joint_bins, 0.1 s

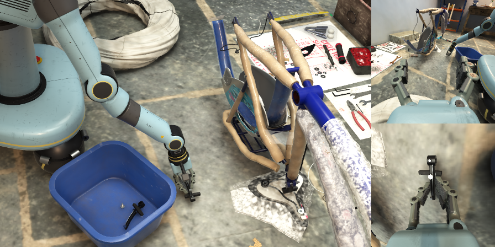R joints 42 12 33 3 -35 -93, 509 -412 33, 22 -18 -96, -98 -1 -22, 9. L joints 13 46 76 -39 78 -110, 470 355 403, 39 -92 -7, -92 -39 7, 104. Torso joints 10. Camera 96 -1492 1495, 24 67 -70, 96 -29 5

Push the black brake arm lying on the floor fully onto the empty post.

123 129 143 129 118 129 0 128 128 128 128 128 128 255 128
